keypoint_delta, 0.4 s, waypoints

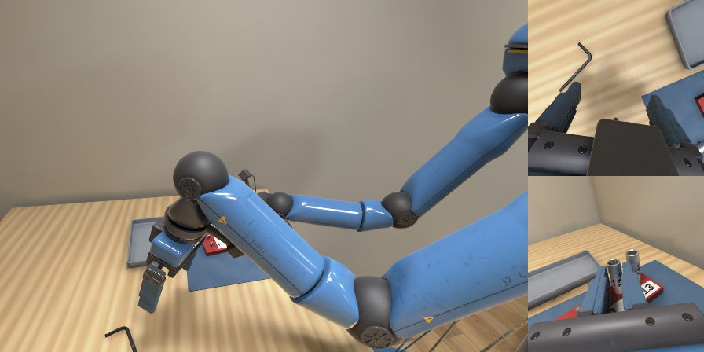R -144 428 695, -98 14 12, 13 0 99, 20. L -138 392 377, -29 96 7, 30 3 95, 94. Camera 470, 3 42 91, 100 -8 0

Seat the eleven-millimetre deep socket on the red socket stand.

R550486494498500495500500505 L500500500
